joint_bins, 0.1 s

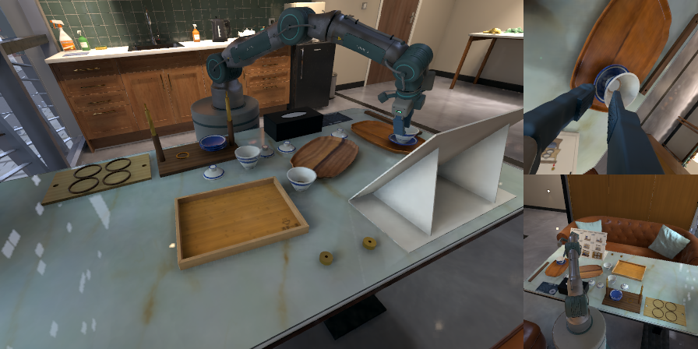R joints -7 61 48 31 70 -4, 770 206 838, 0 49 -87, -1 87 49, 25. Torso joints 56. Base. Camera 988 -703 1187, -60 57 -56, 71 71 -3

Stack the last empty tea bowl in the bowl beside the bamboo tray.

127 131 127 128 126 128 71 128 128 128 128
